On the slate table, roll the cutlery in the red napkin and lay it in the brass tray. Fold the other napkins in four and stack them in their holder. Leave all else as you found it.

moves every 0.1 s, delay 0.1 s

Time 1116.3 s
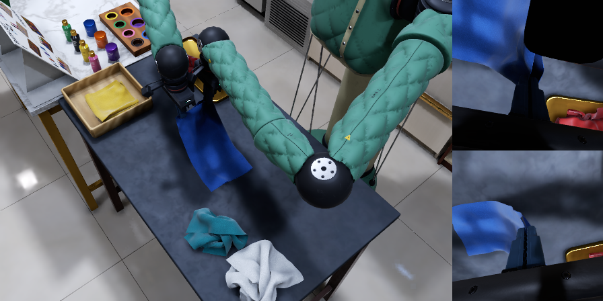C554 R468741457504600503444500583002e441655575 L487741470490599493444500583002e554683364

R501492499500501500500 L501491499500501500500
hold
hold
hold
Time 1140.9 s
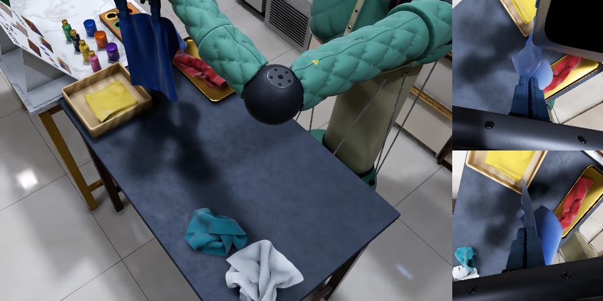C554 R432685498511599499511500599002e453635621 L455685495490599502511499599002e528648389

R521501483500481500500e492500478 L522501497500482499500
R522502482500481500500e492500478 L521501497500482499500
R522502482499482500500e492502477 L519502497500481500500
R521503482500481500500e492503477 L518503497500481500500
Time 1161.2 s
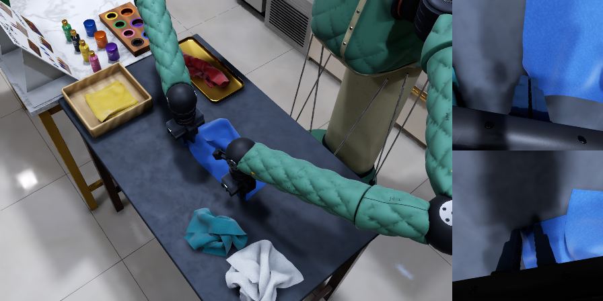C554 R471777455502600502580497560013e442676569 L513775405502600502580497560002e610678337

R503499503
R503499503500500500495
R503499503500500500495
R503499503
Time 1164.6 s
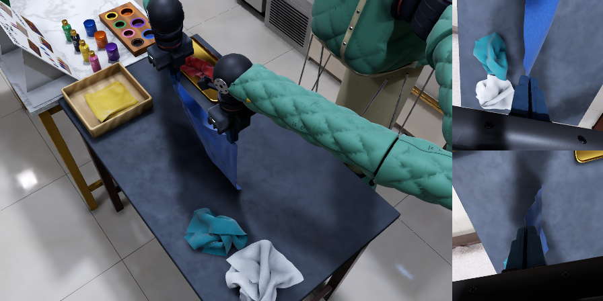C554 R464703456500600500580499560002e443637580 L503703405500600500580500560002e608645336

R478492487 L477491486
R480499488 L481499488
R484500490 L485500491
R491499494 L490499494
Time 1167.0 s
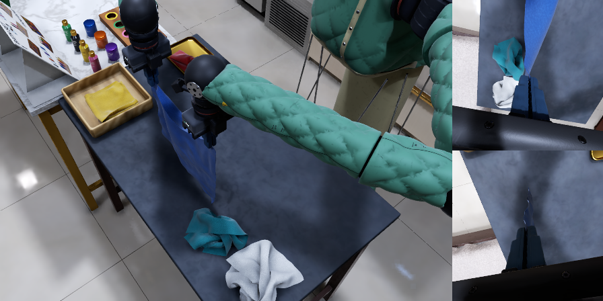C554 R453700448500600500580499560002e443638575 L492700397500600500580500560002e603645337

hold
hold
hold
hold
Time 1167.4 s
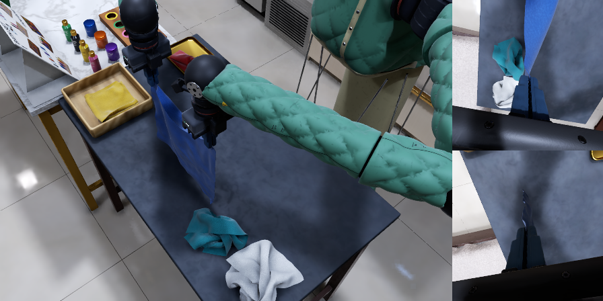C554 R453700448500600500580499560002e443638575 L492700397500600500580500560002e603645337

hold
hold
hold
hold
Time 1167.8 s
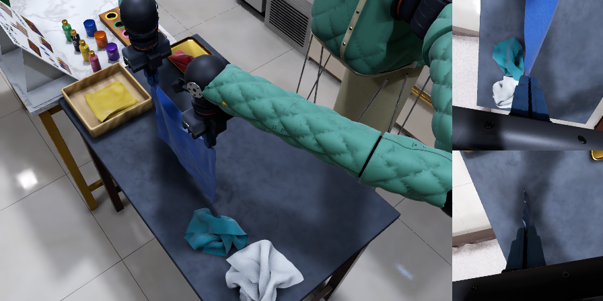C554 R453700448500600500580499560002e443638575 L492700397500600500580500560002e603645337

hold
hold
hold
R503501504 L503499504
R507504507 L507501506
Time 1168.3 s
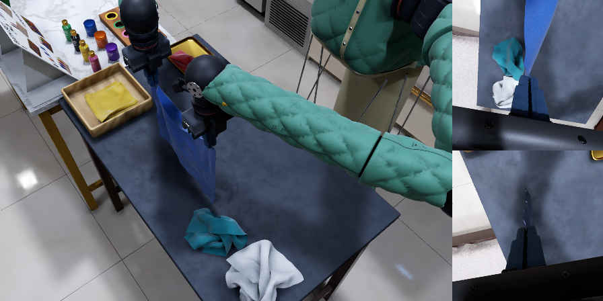C554 R453701449500600500580499560002e443638575 L492700398500600500580500560002e603645337

R512510512 L513503510e500502500
R518514516500500499500 L519505514500500499500e502503499
R523518520501500499500 L524509519501500499500e505505498
R526519522501499498500 L527512521501500498500
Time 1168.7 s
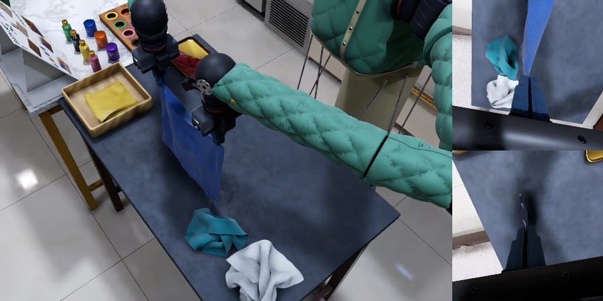C554 R460707454501600501580499560002e442640579 L499703403501600501580499560002e607645336

R528521523501499498500 L529515522501500498500
R528519523502498498500e499511508 L529516523502500498500
R529518523502497497500e500508505 L529518523502500497500
R529518522502497497500e500510505 L528519522502500497500
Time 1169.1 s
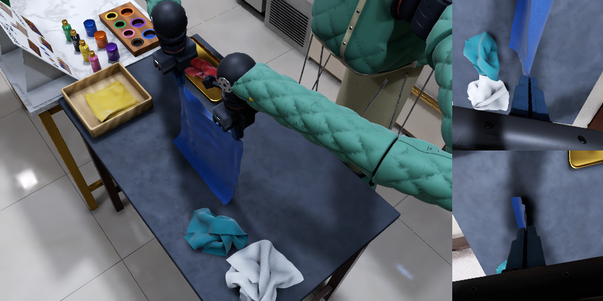C554 R471715464504600503578495563002e442644584 L511710412504600503580496560002e610649335

R529520522502497497500 L528521523502500497500
R528519522502498497500 L527520522502500497500e501510499
R528521523502498497500 L528520522502500497500
R528523523502497497500 L528521523502500497500
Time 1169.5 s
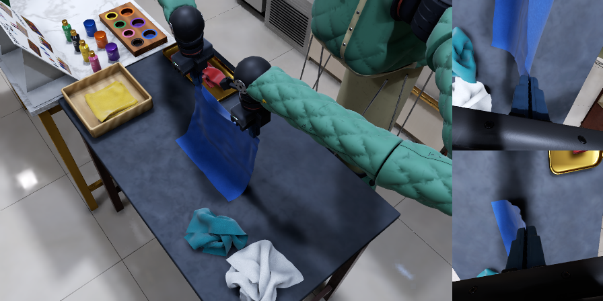C554 R484725473508599506575490565002e442649588 L523720421508600505579491560002e613653335

R527522521502497497500 L527522522503500497500
R527523520502498497500 L526524521503500497500
R525524520502498496500 L526525520503500497500
R524525519502498496500e500516502 L524525519502500497500e497515501
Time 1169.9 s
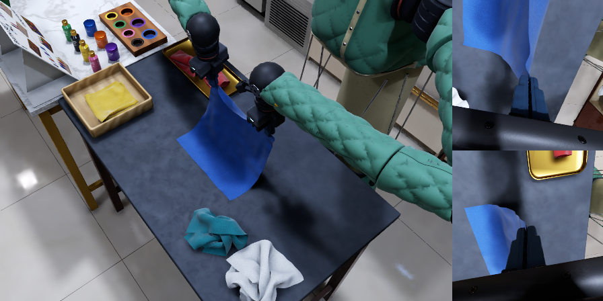C554 R495735481512599509572485567002e442656591 L534730429512599509579485560002e614660334

R522524518502498496500 L522524517502500497500e497512501
R519521515502498497500 L519521515502500497500e497512501
R513515511501498498500 L514515511502500497500
R508508506501499499500 L508508507
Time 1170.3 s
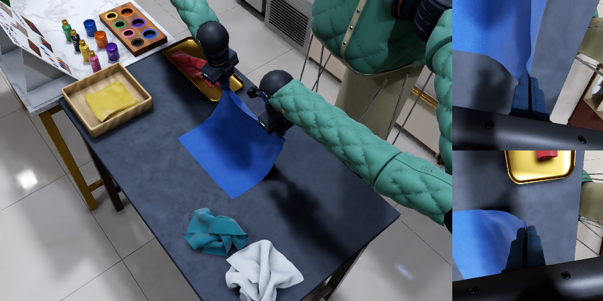C554 R502744487516598512570480569002e443660591 L542740435516598512578480559002e614664335

R504504504501500499500 L504504504
hold
hold
hold
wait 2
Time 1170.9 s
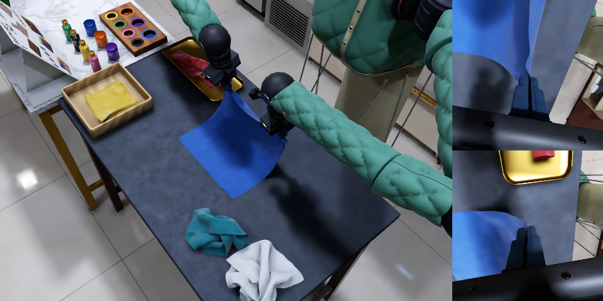C554 R503745488517598513569479569002e443661591 L542741436516598512578480559002e613665335

R500501500 L499501500
R498504499500500499500 L497503499501499499500
R495508497501501499500 L494508497
R492511495502501498500 L491511494502500498500
R489512492502501498500 L487513491502500497500
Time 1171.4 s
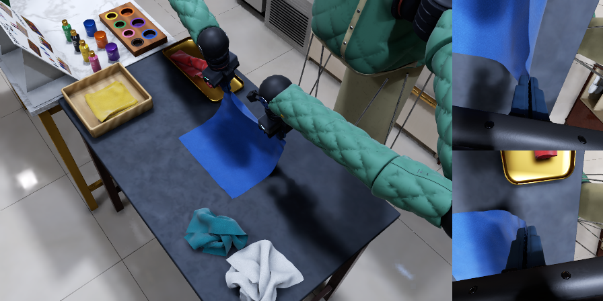C554 R501748486518597514570477568002e442663590 L540744434518598513577478559002e613667335

R486511490502502498500 L483512488502500497500
R484509488502502498500 L481510487502500498500
R483507488502502498500 L481508487502500498500
R482507488502502498500 L481508487501500498500
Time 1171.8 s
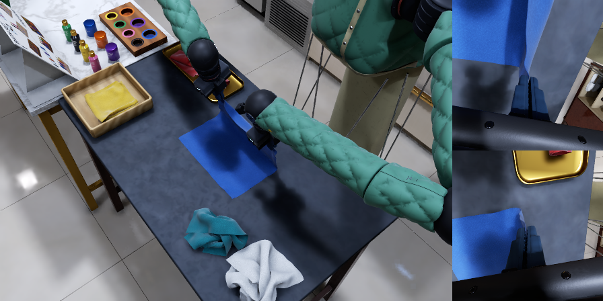C554 R495753482522596517570473566002e442666586 L533749429522596517577473558002e611670336

R483508488502502498500 L481509487501500498500e487504503
R484509488502502498500 L481510487501500498500e486502503
R484509489502502499500e499505486 L482511487502500498500
R484509489502502499500e499504486 L482511487502500498500
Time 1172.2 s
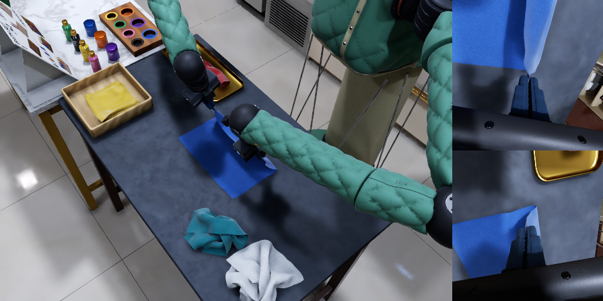C554 R488757476526595519571468562002e442668582 L525753423525595519576469558002e606671337

R484510489502502499500 L482512487501500498500
R485511489502502499500 L483513488501500498500
R485511490502502499500 L483514488501500498500
R485511490502502498500 L484514488501500498500
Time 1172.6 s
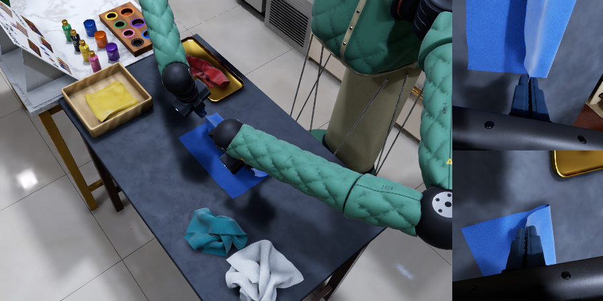C554 R481761471528594521573465559002e442671577 L517759418528594521575465557002e602674338

R486511490502502498500 L484515488501500498500
R487512490502502498500 L485516489502500498500
R486512491502501499500 L485517490502500498500
R488512492502501499500 L487516491501500498500
